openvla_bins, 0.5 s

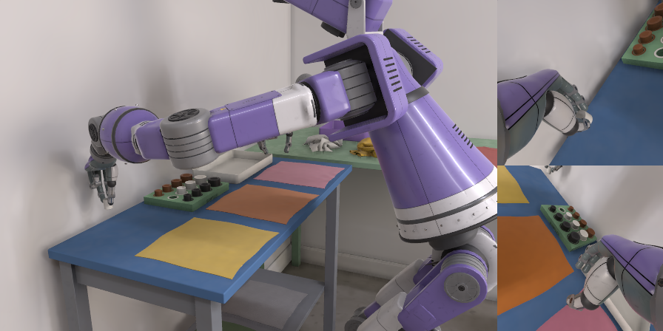R 87 -52 1492, 2 96 28, -100 3 -4, 50, tips 15 14 124, 23 79 125, 6 79 125, -10 40 66. L -357 82 1190, 2 96 27, 58 21 -79, 14, tips 16 -32 125, 24 -60 125, 7 -62 126, -10 -43 56. Base. Camera 484, -2 -96 -27

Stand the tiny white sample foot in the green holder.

128 128 128 128 128 128 132 128 128 128 128 128 128 128 128 128 128 128 128 175 110 187 128 136 130 0 128 128 128 128 128 128 128 128 128 128 128 128 128 128 128
